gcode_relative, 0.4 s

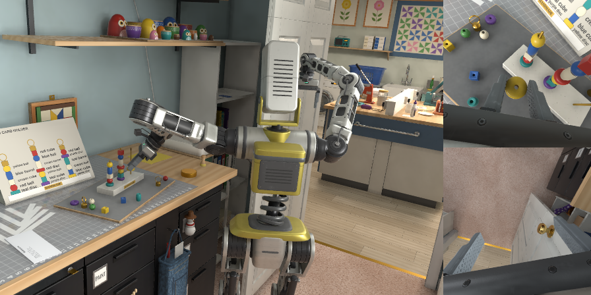R 471 -172 394, 0 0 -100, 0 100 0, 110. L 175 574 133, -14 65 -75, 98 20 -1, 32. Base. Camera -1425 215 719, 96 -1 -29, 1 -100 7

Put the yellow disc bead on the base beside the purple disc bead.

T2 G91 G1 X106.3 Y5.3 Z43.4 A0.3 B-0.2 C-23.0 S0.0
